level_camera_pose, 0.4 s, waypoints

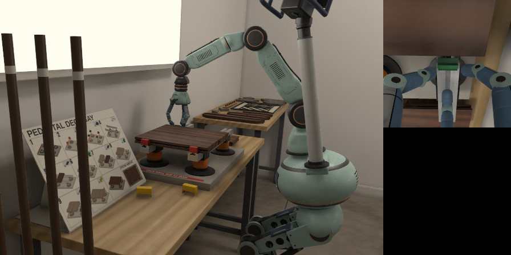R -39 344 1621, 0 100 -1, -63 1 78, 41, tips 0 -27 147, 29 15 147, -22 13 146. Base. Camera 499, 1 22 98, 100 -5 0
R490586655500600499437501578041t500500500i500500500m500500500 B500500500

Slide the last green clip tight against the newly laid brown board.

R490585656499600499437500578016t500513500i486493499m510494500
